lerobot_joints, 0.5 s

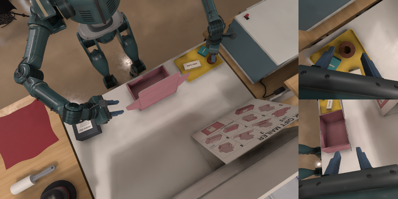R joints 84 37 -71 67 116 -79 -61, 585 -136 1084, 3 68 -73, 100 -2 3, 40. L joints 82 66 -90 82 74 -74 65, 523 477 932, 19 18 -96, 72 -70 1, 68. Torso joints 422. Base. Camera 845 -88 1826, -29 11 -95, 48 87 -4
{"right_j1.pos": 84.3, "right_j2.pos": 36.6, "right_j3.pos": -71.2, "right_j4.pos": 66.6, "right_j5.pos": 115.9, "right_j6.pos": -79.2, "right_j7.pos": -61.0, "right_grip.pos": 37, "left_j1.pos": 81.6, "left_j2.pos": 66.0, "left_j3.pos": -90.0, "left_j4.pos": 82.4, "left_j5.pos": 73.8, "left_j6.pos": -74.5, "left_j7.pos": 65.1, "left_grip.pos": 62, "t1.pos": 421.5, "forward.pos": 0.0, "left.pos": 0.0, "turn_left.pos": 0.0}

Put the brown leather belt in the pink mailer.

{"right_j1.pos": 84.2, "right_j2.pos": 36.6, "right_j3.pos": -71.2, "right_j4.pos": 66.6, "right_j5.pos": 115.9, "right_j6.pos": -79.2, "right_j7.pos": -61.0, "right_grip.pos": 37, "left_j1.pos": 79.1, "left_j2.pos": 63.7, "left_j3.pos": -93.5, "left_j4.pos": 79.8, "left_j5.pos": 72.8, "left_j6.pos": -70.3, "left_j7.pos": 71.8, "left_grip.pos": 60, "t1.pos": 421.8, "forward.pos": 0.0, "left.pos": 0.0, "turn_left.pos": 0.0}
